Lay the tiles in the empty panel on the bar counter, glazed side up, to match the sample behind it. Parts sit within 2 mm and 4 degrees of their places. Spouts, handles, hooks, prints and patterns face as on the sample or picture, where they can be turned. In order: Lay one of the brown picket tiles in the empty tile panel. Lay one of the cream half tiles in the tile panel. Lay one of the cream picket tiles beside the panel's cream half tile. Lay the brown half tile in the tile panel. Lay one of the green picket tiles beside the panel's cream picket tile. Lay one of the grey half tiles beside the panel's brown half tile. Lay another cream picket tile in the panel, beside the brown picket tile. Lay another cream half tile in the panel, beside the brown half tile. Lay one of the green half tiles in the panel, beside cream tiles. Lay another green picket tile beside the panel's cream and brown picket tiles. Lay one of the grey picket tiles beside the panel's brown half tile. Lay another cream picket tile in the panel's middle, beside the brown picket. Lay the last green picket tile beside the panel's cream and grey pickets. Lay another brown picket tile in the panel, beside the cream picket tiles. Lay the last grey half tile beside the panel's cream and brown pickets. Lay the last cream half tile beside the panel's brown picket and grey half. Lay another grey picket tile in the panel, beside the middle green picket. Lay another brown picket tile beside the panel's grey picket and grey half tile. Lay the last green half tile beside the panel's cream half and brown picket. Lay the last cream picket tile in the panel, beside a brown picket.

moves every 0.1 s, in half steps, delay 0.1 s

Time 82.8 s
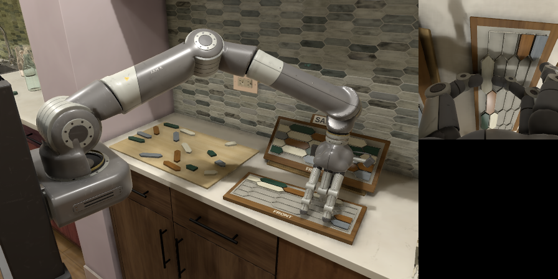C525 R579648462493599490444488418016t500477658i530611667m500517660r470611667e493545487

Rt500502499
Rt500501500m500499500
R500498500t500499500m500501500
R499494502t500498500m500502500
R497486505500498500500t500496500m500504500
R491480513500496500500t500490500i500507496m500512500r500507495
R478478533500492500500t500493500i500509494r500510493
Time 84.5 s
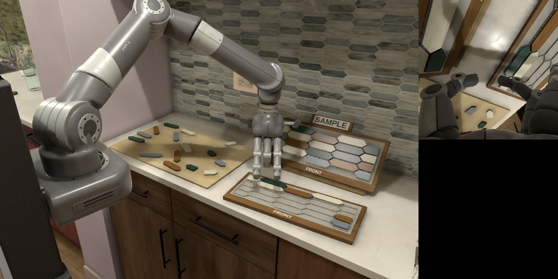C525 R539640507499600492488492401037t500468658i530625657m500529660r470624657e456523508

R428500603502474501500r500500499
R437500607502474501500
R444500612502474501500r500501499
R452500617502476501500r500503497
R462502617504478501500r500503497
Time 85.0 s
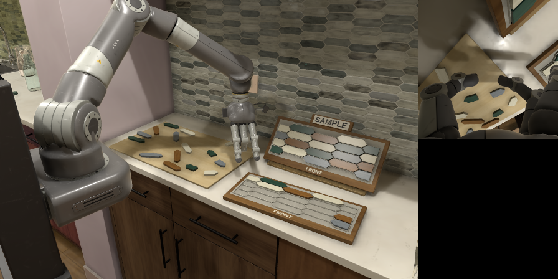C525 R521640537501600493513493401037t500468658i530625657m500529660r470621660e441521514

R472512602504482501500r500505496
R484522581502486501500
R491522557502492501500
R497518534r500503497
R498510513
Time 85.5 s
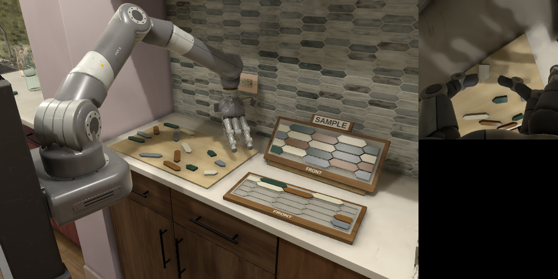C525 R515645560501600494526494404037t500468658i530625657m500529660r470623658e438530520

R501504503
Rr500503497
hold
hold
R501512498t500505500m500495500r500503497
R501522498
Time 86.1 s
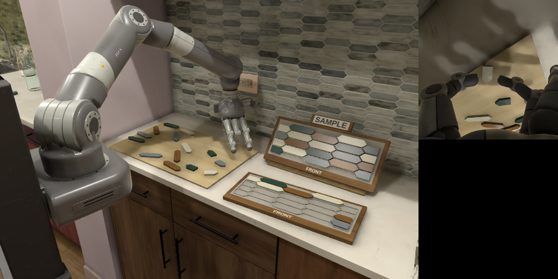C525 R515646562501600495526495404037t500468658i530625657m500529660r470622659e439531521

R501520498500502500500t500505500m500495500
R500510500m500495500r500503497
R500502500501500498500t500503500m500495500
R500500500t500503499m500495499
Rt500504499m500495499
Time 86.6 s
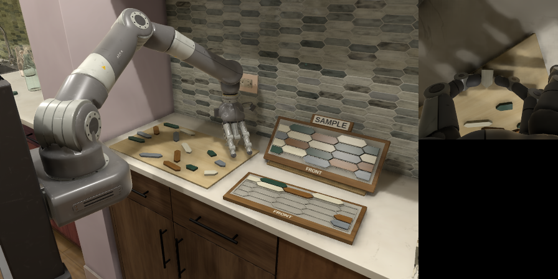C525 R515650561501600495525495403025t500474659i530625657m500522660r470621660e439533522

Rt500504499m500495500
Rt500504500m500495500
Rt500504500m500499500
Rt500500499i500498502m500498499r500503497
Ri500494505m500497498r500500499
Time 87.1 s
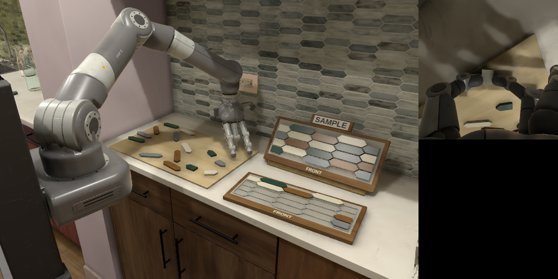C525 R515649561502600495525495403016t500478659i530625657m500517661r470621660e439533522

R500498500t500501499i500493506m500495498r500499501
R500494500t500502499i500492506r500499501
R501486496i500492506
R502480487499502502500r500499500
R506476470499504502500i500496503r500499501
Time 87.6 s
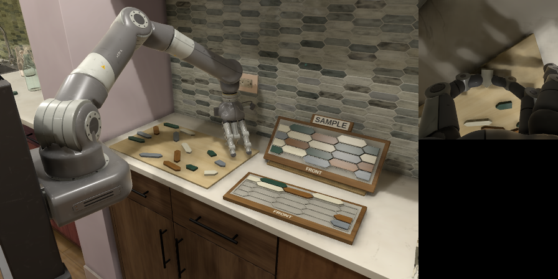C525 R515648561502600495525495403016t500477658i530615664m500516660r470618663e439532521

R511476452500508500500e493474488
R515476428500512500500i500498501r500497502
R521480408497514501500r500499501
R533484394497516501500
R542490388497518501500
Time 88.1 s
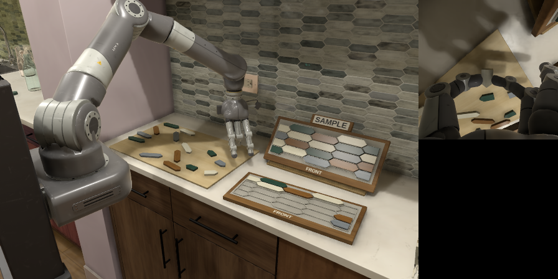C525 R519642545501600494517494402016t500477658i530610668m500516660r470613667e438524517

R546496389497520501500
R551498392497522501500
R559500395497522501500
R564500398497522501500
R567500400496522499500
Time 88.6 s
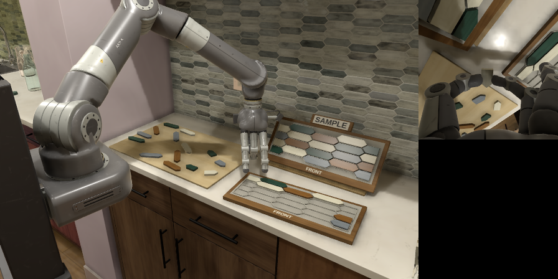C525 R532641514499600493497493400016t500477658i530610668m500516660r470616664e449520510

R572500404497522498500
R575500406498522499500
R577500407497522501500
R579502408497522501500
R579500411498522499500
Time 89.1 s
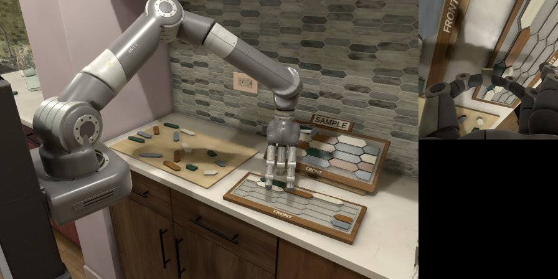C525 R553641487497600491476490404016t500477658i530610668m500516660r470616664e468526502

R580500409498522499500
R580500407498524499500e571546452
R577500407498524499500e570548446
R573500409498522499500e566546438
R563502417498518499500e559542438
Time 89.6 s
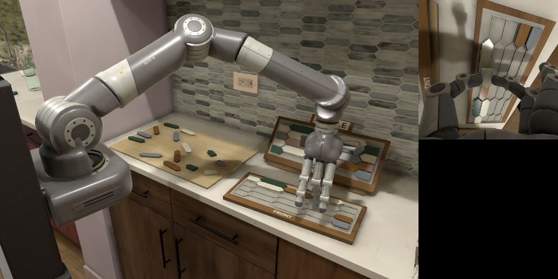C525 R575641462494599490455488412016t500477658i530610668m500516660r470616664e488538489

R550506430500514500500e547540445
R534510453501508498500e531528461
R520514470499504497500
R510510485
R502508497
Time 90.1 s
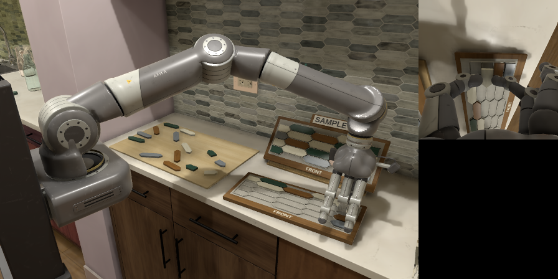C525 R587643445493599490445488418016t500477658i530610668m500516660r470616664e500547476

R500504500
hold
hold
R497508501
R497514501
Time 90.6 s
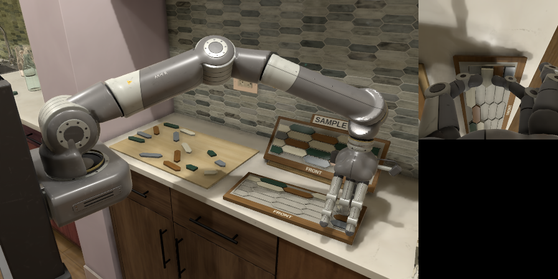C525 R587644444493599490445488418016t500477658i530610668m500516660r470616664e500548475

R500514500
R500510500
R500508500
R500506500
hold
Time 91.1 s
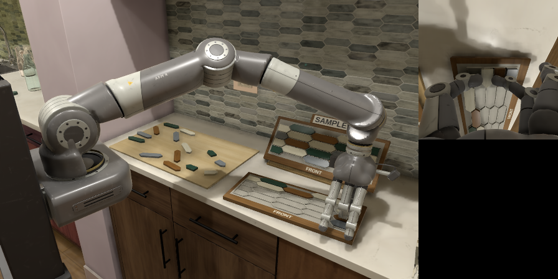C525 R587648444493599490445488418016t500477658i530610668m500516660r470616664e501550476

hold
Rt500502499m500497498
Rt500501500m500499500
Rt500499500m500501500
Rt500497500m500502500
Rt500496500m500504500
Rt500495500m500505500
Rt500492500i500507495m500513500r500504497
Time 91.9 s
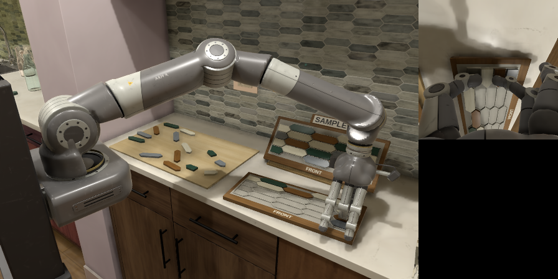C525 R587648444493599490445488418020t500475658i530610668m500518660r470616664e501550476

Rt500495500i500510493m500514500r500506495
R500498500i500510493m500509500
Ri500508494m500501500r500505495
Ri500505496r500504497
R500498500r500504497
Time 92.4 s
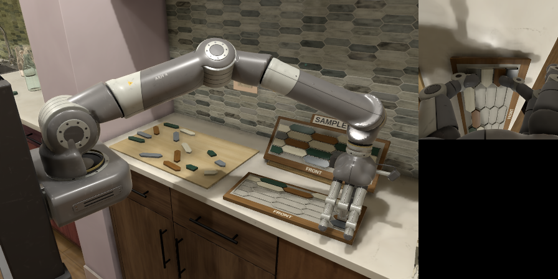C525 R587648444493599490445488418039t500469658i530622660m500531660r470622660e501550476

R499496502i500501499
R495488504
R487480508
R467476521
R445476535502500501500
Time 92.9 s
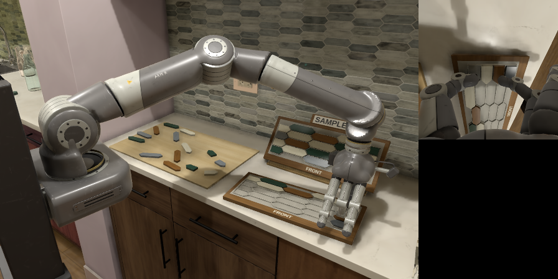C525 R586645445493599490445488418037t500468658i530624657m500529660r470624658e499547477

R424480552
R407486560500502500500
R399492564500502500500
R396496568502502501500
R396500568502502501500
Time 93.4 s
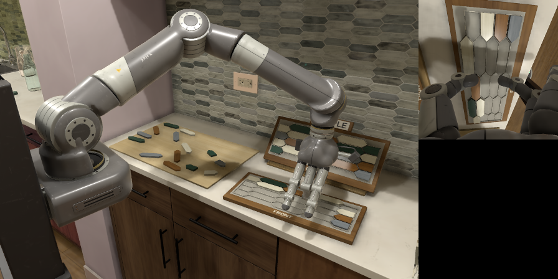C525 R564641459494599491444490418037t500469658i530624657m500529660r470624658e482531493

R396500568500502500500
R396500568500502500500e411468546
R396500568502502501500e411472539
R398500566502502501500
R398500566
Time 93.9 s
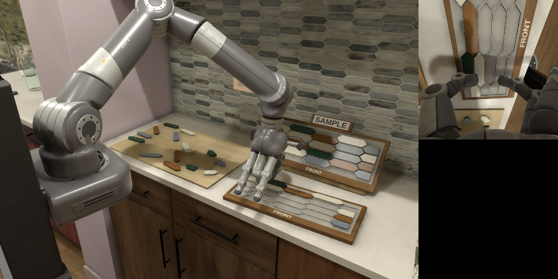C525 R535641478496600493442492419037t500469658i530624657m500529660r470624658e457520505

R396500568502502501500
R396500568
R396500568502502501500
R398500566500502500500
R398498566500502500500
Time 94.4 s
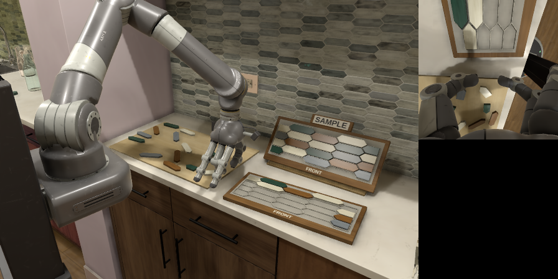C525 R506641497496600495440494420037t500469658i530624657m500529660r470624658e430513510

R401502564502502501500
R414512556
R431522545502500501500
R452522532
R471518519
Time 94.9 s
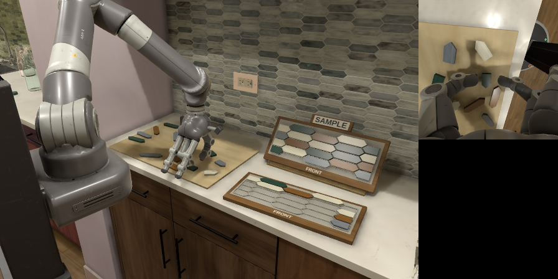C525 R481643513497600496439495421037t500469658i530624657m500529660r470624658e407511510

R487512508
R499506502
hold
hold
hold
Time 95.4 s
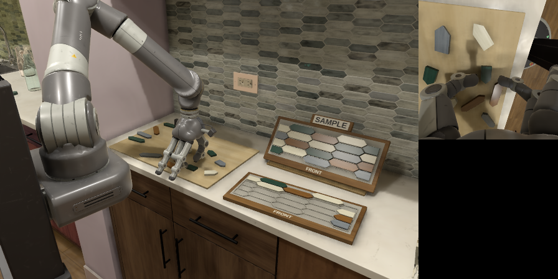C525 R477646516496600496439495421037t500469658i530624657m500529660r470624658e405513511

R502510501500502500500t500505500m500495500
R503520502
R503518502499502497500m500495500
R502510501t500503500m500495500
R498504499500500500500t500503500m500495500
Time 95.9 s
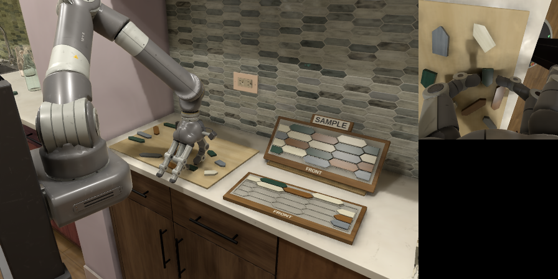C525 R478649517497600496438495422029t500473658i530624657m500525660r470624658e405515513

R500502500m500495500
Rt500504500m500495500
Rt500504499m500495500
Rt500504499m500495500
Rt500504500m500495500
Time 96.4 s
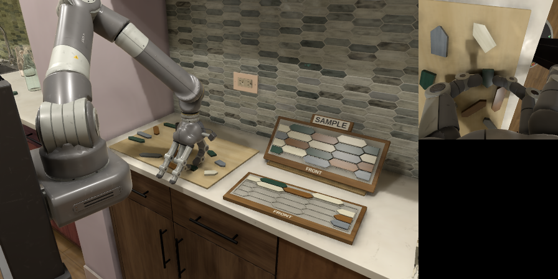C525 R478650517497600496438495422017t500477658i530624657m500517660r470624658e406515513

Rt500500499i500499501m500498498r500499500
Rt500501499i500495504m500497498r500497502
R500498500i500494505r500496503
R501494498t500502499i500493506m500496498r500498501
R504488498i500493506r500501499
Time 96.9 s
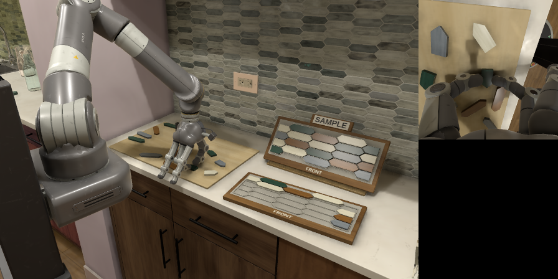C525 R478649517497600496438495422016t500477658i530620661m500517660r470617664e406515513

R509482494
R526476483i500499501r500503497
R545474472499498502500
R569476462
R588480451
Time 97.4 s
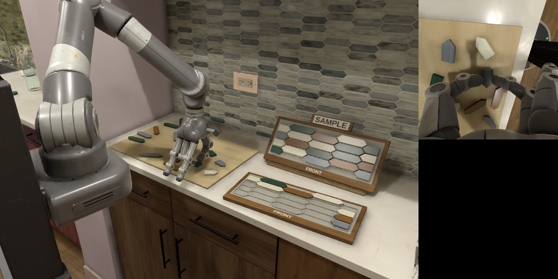C525 R482645514497600496438495422016t500477658i530615665m500517660r470612667e409512511

R600486442499498502500
R606492436
R608496436497498501500
R608498436
R607500437500498500500
